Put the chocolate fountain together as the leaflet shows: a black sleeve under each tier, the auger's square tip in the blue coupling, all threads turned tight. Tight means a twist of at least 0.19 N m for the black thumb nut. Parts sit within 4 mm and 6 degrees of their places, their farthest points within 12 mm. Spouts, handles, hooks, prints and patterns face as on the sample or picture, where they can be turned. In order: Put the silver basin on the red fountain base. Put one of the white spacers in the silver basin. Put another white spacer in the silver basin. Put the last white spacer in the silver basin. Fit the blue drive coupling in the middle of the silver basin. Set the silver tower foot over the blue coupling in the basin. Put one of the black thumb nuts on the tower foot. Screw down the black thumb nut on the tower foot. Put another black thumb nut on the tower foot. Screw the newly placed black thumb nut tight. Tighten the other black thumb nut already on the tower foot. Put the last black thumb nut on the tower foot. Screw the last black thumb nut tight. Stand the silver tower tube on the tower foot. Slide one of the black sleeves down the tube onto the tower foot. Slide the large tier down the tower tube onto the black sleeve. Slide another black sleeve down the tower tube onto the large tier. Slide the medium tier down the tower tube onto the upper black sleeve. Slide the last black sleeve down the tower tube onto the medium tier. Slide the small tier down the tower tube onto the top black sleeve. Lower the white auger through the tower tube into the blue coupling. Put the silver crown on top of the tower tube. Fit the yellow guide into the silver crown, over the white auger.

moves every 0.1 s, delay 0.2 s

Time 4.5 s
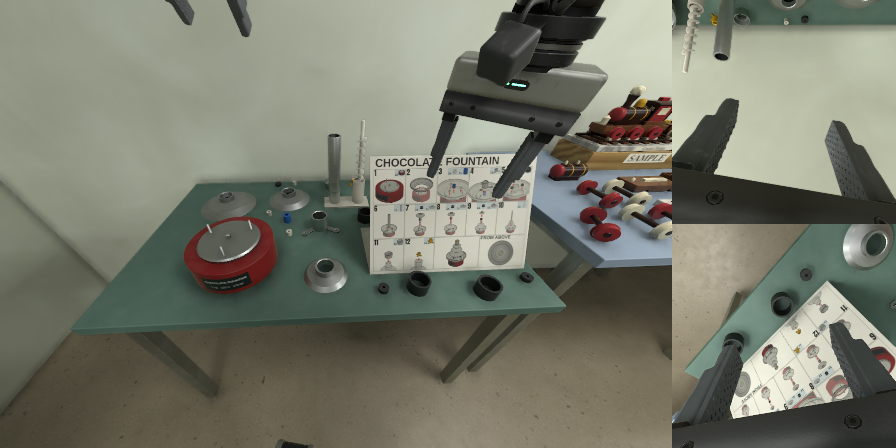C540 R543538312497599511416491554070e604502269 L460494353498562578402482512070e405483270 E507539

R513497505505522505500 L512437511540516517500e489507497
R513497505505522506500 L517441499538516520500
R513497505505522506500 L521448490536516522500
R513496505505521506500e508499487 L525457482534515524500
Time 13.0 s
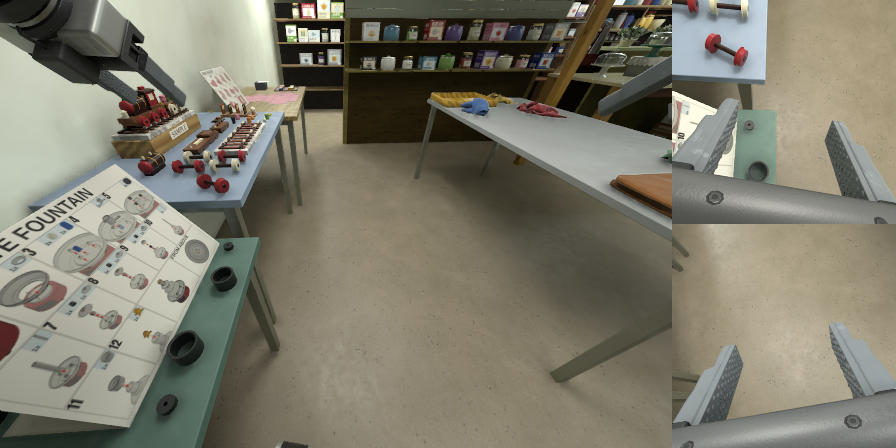C540 R596518325507570571599501489070e627515238 L431519345505571570599503489070e380509261 E507539

B485500486
R499501503 L499501501 B495500497
B500500508
B499500520
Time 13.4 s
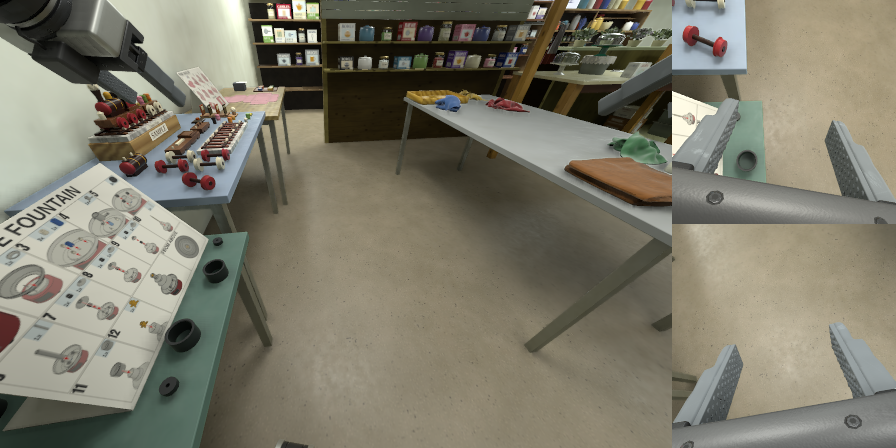C540 R596518325507570571599501489070e627515234 L431519345505571570599503489070e381509261 E507539

R500500499 B496500532
L499499498 B494499543
R499500500 B493499552
R499500501 L499500499 B493500560
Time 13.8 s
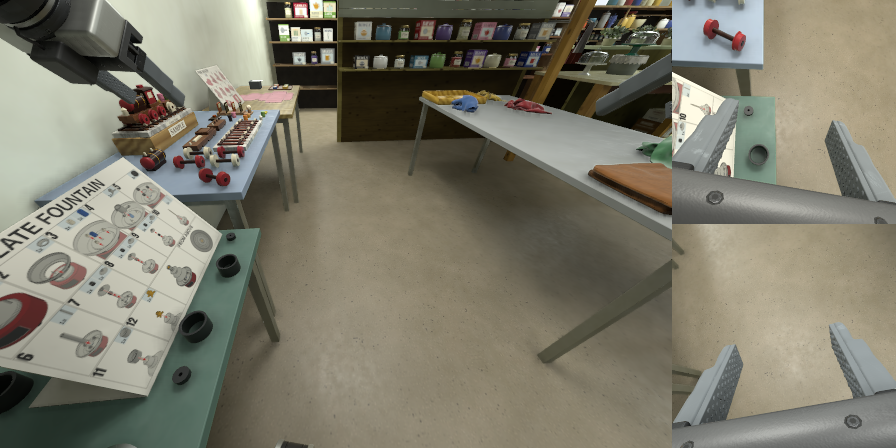C540 R596519325507570571599501489070e628515232 L431519345505571570599503489070e381509263 E507539

B492500568
B492499574
B491499577
R500500500 B491500578
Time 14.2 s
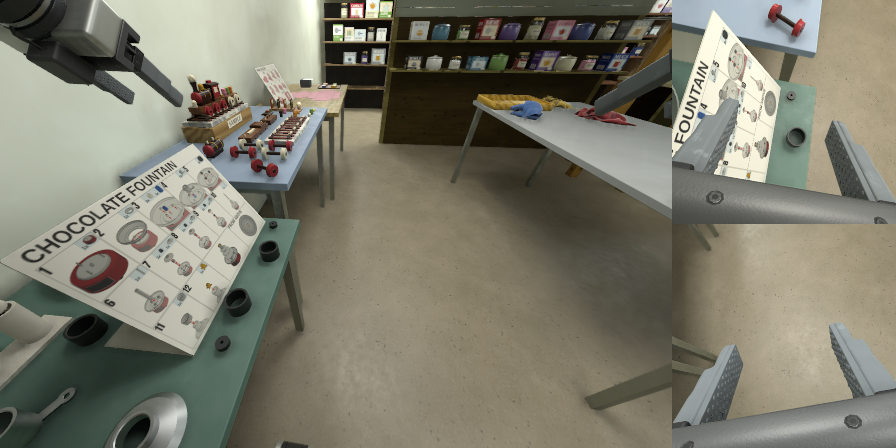C540 R595519325507570571599501489070e628515231 L430519344506571570599503489070e382510264 E507539

L499500500 B491500579
B491499578
B491499574
B492499568
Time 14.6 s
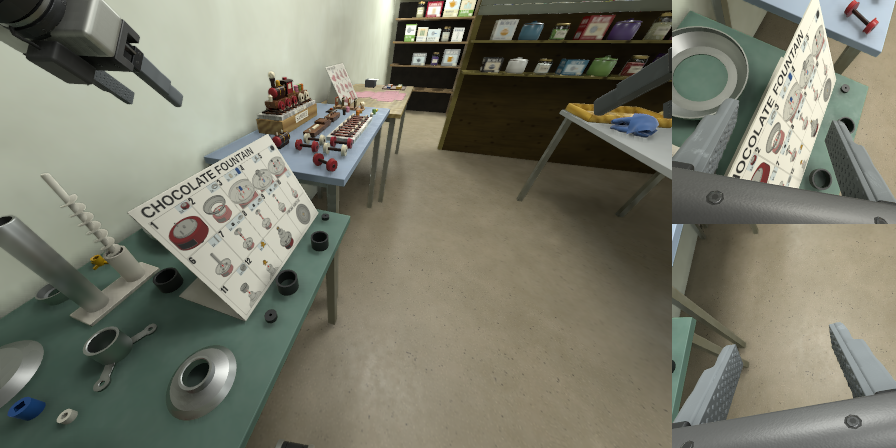C540 R595519325507570571599501489070e628515231 L430519344506571570599503489070e382510264 E507539

B493500561
R501500500 L501500501 B494500553
B495500544
B496500533
